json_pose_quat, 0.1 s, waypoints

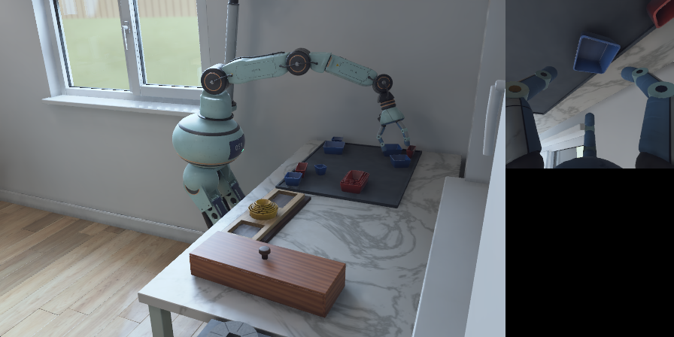R 760 72 106, 36 -20 -91, 92 22 31, 102, tips 0 -60 147, 51 29 147, -51 30 147. Base. Camera 994 -1750 700, -41 84 -36, 90 43 -4
{"arm": {"position": [0.760, 0.072, 0.106], "rotation": [0.207, 0.622, 0.754, 0.038], "gripper": 0.102, "thumb": [0.000, -0.060, 0.147], "index": [0.051, 0.029, 0.147], "middle": [-0.051, 0.030, 0.147]}, "base": [0.000, 0.000, 0.000]}

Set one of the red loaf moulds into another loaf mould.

{"arm": {"position": [0.792, 0.169, 0.108], "rotation": [0.306, 0.408, 0.858, 0.055], "gripper": 0.103, "middle": [-0.052, 0.030, 0.147]}}
